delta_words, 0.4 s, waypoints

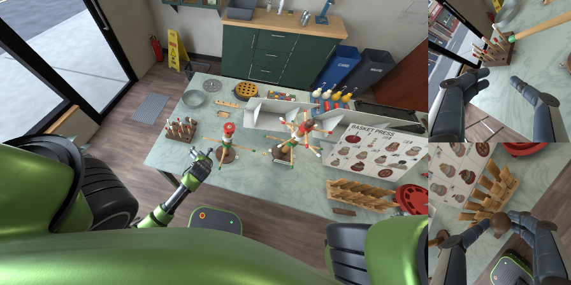R 786 685 16, 29 84 46, 41 33 -85, 28, tips 0 -23 145, 12 22 146, -12 22 146. L -101 734 370, -41 48 78, 74 68 -2, 34, tips 0 26 145, 12 -25 146, -12 -25 146. Base. Camera 898, 0 86 50, 100 0 0

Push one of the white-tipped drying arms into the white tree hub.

R up 1 away 1 tipaway 0 close 15t500520493i500485495m500483494 L left 90 up 10 away 100 tipnear 18 ccw 26 tipright 24 open 1t500500500i500499500m500500500 B500500500
